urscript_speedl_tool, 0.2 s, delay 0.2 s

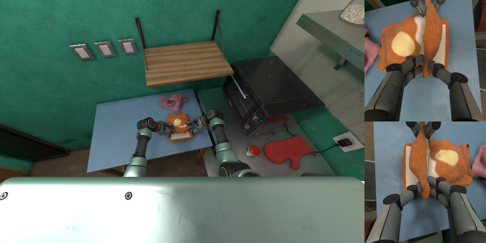R 48 764 390, -55 82 12, -15 -24 96, 3, tips 0 -10 146, 12 10 147, -12 10 148. L -74 764 372, 48 83 29, 15 24 -96, 4, tips 0 12 146, 12 -8 148, -12 -9 148. Base. Head 0 60. Camera 870, 0 87 50, 100 0 0

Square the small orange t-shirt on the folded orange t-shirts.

speedl(in_tool([0.023, 0.041, -0.042, -0.13, 0.02, -0.12]), a=5) # right
rq_move(255) # right
set_thumb([0.000, 0.000, 0.000]) # right
set_index([0.000, 0.000, 0.000]) # right
set_middle([0.000, 0.000, 0.000]) # right
speedl(in_tool([0.024, -0.036, -0.042, 0.15, -0.01, 0.09]), a=5) # left
rq_move(255) # left
set_thumb([0.000, 0.000, 0.000]) # left
set_index([0.000, 0.000, 0.000]) # left
set_middle([0.000, 0.000, 0.000]) # left
set_base([0.000, 0.000, 0.00])
set_head([0.00, 0.00])
